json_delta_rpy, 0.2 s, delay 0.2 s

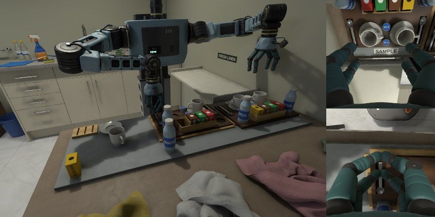R 286 -99 57, 0 0 -100, -3 100 0, 0, tips 18 -5 131, 19 8 131, -19 6 131, -19 -6 131. L 390 398 222, 0 0 -100, -5 -100 0, 79, tips 19 48 131, 19 -47 132, -19 -48 131, -19 48 131. Base. Camera 984 -259 420, -86 25 -45, 30 95 -4

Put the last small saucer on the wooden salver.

{"right": {"position": {"x": 0.3, "y": -0.6, "z": 8.4}}}
